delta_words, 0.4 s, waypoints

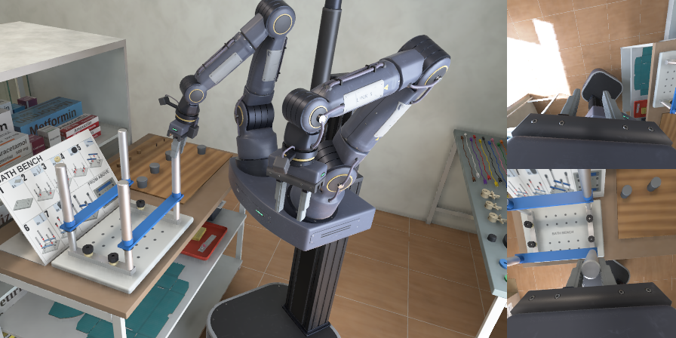R -198 595 1187, -23 97 8, 34 0 94, 28. L 118 479 721, 0 100 0, -83 0 55, 42. Base. Camera 1618, 4 47 88, 100 -8 0

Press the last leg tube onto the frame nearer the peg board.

R down 6 away 2 tipright 1 close 28 L right 0 tipaway 0 B500500500
